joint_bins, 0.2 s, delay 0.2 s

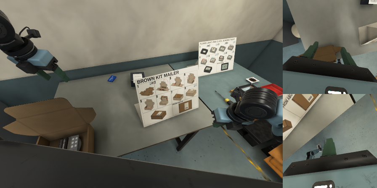R joints 72 66 -65 127 69 -89 58, 393 -297 973, 18 0 -98, 0 -100 0, 0. L joints 104 77 -70 117 91 -98 40, 415 400 1152, 25 0 -97, 0 -100 0, 74. Torso joints 494. Base. Head 8 47. Camera 124 12 1418, 68 9 -73, 13 -99 0

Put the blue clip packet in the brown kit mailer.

128 129 128 128 128 128 128 0 128 128 128 129 128 128 128 171 128 148 127 103 128 128
